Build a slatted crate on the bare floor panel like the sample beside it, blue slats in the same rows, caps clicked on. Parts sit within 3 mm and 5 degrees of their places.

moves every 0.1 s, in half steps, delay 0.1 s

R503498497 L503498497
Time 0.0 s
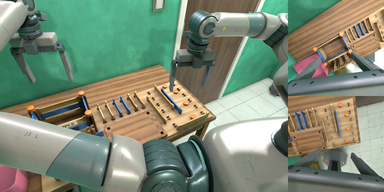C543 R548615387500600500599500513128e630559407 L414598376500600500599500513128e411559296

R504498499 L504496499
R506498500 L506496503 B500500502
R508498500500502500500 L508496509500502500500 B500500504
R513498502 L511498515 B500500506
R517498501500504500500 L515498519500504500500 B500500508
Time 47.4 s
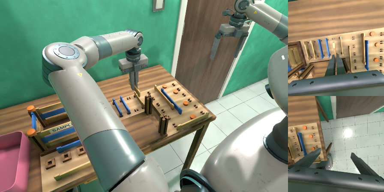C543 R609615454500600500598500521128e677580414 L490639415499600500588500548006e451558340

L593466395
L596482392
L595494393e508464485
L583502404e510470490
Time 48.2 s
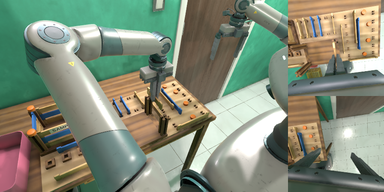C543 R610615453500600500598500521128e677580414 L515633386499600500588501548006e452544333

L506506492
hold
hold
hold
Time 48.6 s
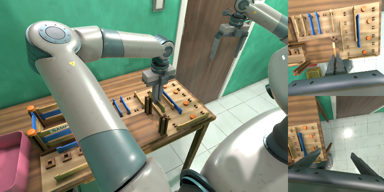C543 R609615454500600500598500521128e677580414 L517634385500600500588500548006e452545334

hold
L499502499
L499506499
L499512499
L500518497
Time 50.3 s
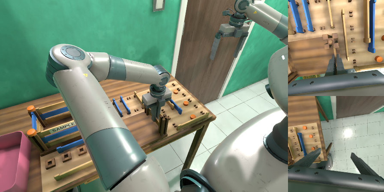C543 R609615454500600500598500521128e677580414 L517666385500600500588500548006e452562342

hold
hold
hold
L500498497501500499516
hold
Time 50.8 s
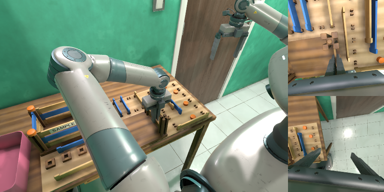C543 R609615454500600500598500521128e677580414 L517668385500600500588500548006e452563343

L500494497
L500486497
L499464499
L499438499
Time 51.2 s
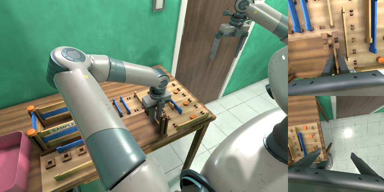C543 R609615454500600500598500521128e677580414 L517667385500600500588500548022e452563343

L496406504
L491384511e500438473
L483372526e502438473
L474374543e507446478
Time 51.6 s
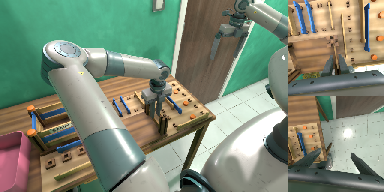C543 R609615454500600500598500521128e677580414 L516656386500600501588500548022e451557339

L462394562e509468489
L453420582e513490505
L444460595e515516522
L441494604e520536536
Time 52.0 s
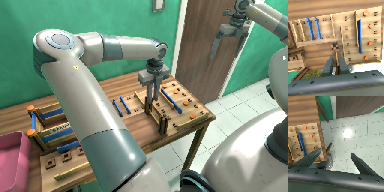C543 R609615453500600500598500521128e677580414 L511638394500600500588500548022e452550336

L442534602e521558546
L445566597e522572550
L448592589e523582552
L453604579
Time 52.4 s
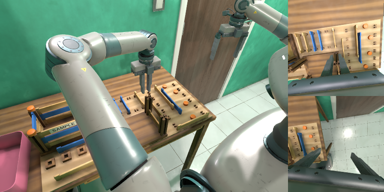C543 R609615454500600500598500521128e677580414 L503640411501600500588499548022e455556342

L461602566
L468588554
L477562535
L486538521
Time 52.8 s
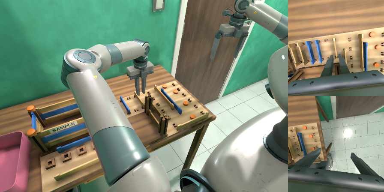C543 R609615454500600500598500521128e677580414 L497656423501600499588500548022e458569349

L494518508
hold
hold
hold
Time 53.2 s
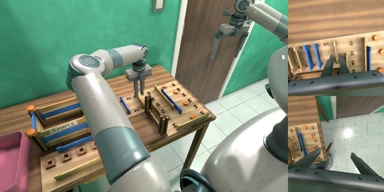C543 R609615454500600500598500521128e677580414 L495661426500600500588500548022e459573350

hold
L500508497
L500520497
L500540497
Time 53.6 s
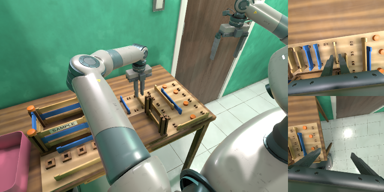C543 R609615454500600500598500521128e677580414 L495661426500600500588500548022e459573350

L499556499
L499558499e509536513
L500546497
L500530497
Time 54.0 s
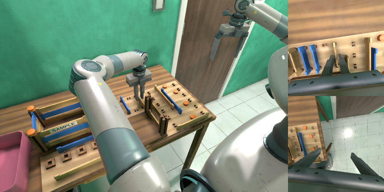C543 R609615454500600500598500521128e677580414 L495669426500600500588500548022e459578351

hold
hold
hold
L500500497500502500478
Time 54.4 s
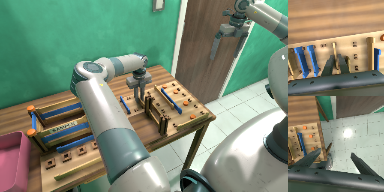C543 R609615454500600500598500521128e677580414 L495672426500600500588500548022e460579352

L500498497
hold
L500498497500500500500
hold
L500494497
L500486497
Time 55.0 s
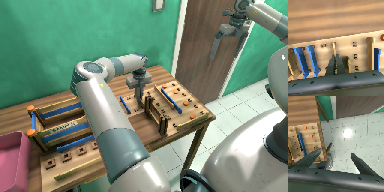C543 R609615454500600500598500521128e677580414 L495673426500600500588500547006e460580352

L500462497
L497436497
L499402499
L500378494e505436490
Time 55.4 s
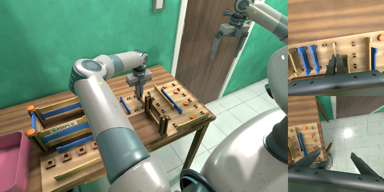C543 R609615454500600500598500521128e677580414 L495667426500600500588500547006e459577351

L502360490e508424488
L508356482e508418482
L517366465e501420475
L529384443
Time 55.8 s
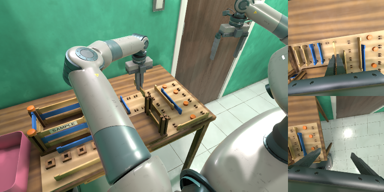C543 R609615454500600500598500521128e677580414 L496646425500600500588500547006e459566349

L541412418
L554440396
L563464379e475446455
L569480371e479450457
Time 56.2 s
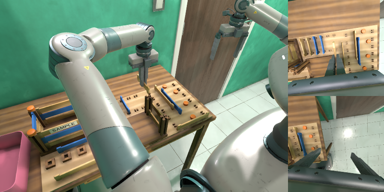C543 R609615454500600500598500521128e677580414 L502633413500600501588500547006e456554342

L570492370e483456461
L567500372e486466467
L557508390e491478478
L543514414e496488487
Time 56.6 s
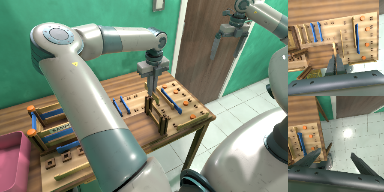C543 R609615454500600500598500521128e677580414 L512631393500600501588500547006e453546335

L528516444
L515514469
L506508486
hold
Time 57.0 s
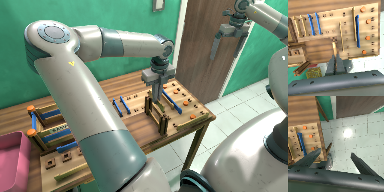C543 R609615454500600500598500521128e677580414 L516634385500600500588500547006e452544333

hold
hold
L500502497
L500506497500498500500
L500514497
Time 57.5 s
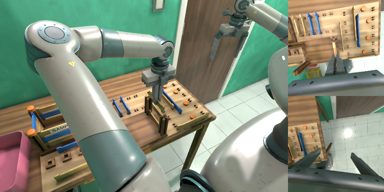C543 R609615454500600500598500521128e677580414 L517634384500600500588500547006e452544333

L500520497
L500526497
L500528497
L500534497
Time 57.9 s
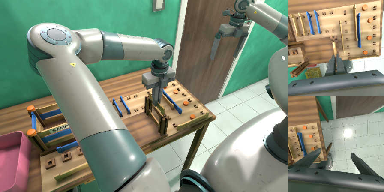C543 R609615454500600500598500521128e677580414 L517638385500600500588500548006e452546334

L500544497
L500572497
L500594497e500552530
L499594496e502552528
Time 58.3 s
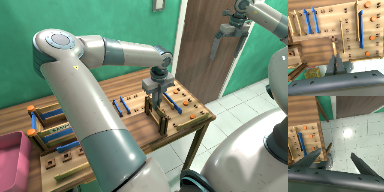C543 R609615454500600500598500521128e677580414 L517646385500600500588500548006e452550336

L499576496
L499546496
hold
L500508497
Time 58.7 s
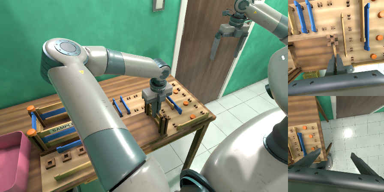C543 R609615454500600500598500521128e677580414 L517657384500600500588500548006e452557340

hold
hold
hold
L499498499500500500516
hold
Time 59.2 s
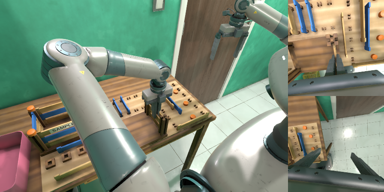C543 R609615454500600500598500521128e677580414 L517658384500600500588500548006e452557340

hold
hold
L500496497
L500492497
L497476497
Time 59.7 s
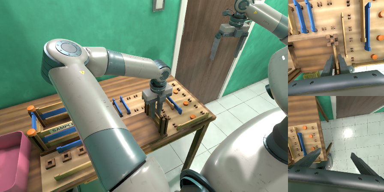C543 R609615454500600500598500521128e677580414 L517658385500600500588500548022e452557340

L493454498
L479428503
L461406508
L437402515e473460454
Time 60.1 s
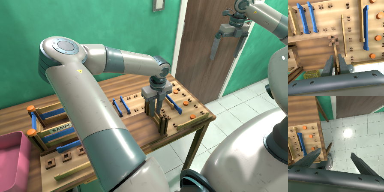C543 R609615454500600500598500521128e677580414 L516653385500600500588500548022e451554338

L416412521
L396444526
L381482531
L373518533
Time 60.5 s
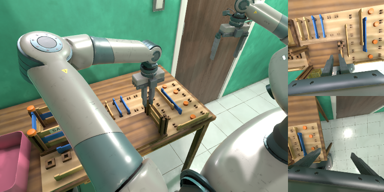C543 R609615453500600500598500521128e677580414 L505639388500600500588500548022e446549330

L368544535e454550477
L368558535501502501500e460556483
L368566535e464560487
L368568535e466564490
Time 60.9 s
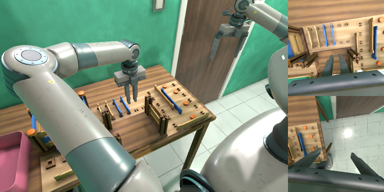C543 R609615454500600500598500521128e677580414 L485644395501600500588500548022e438556326

L370570533e473562495
L380566529
L396558526
L421544518
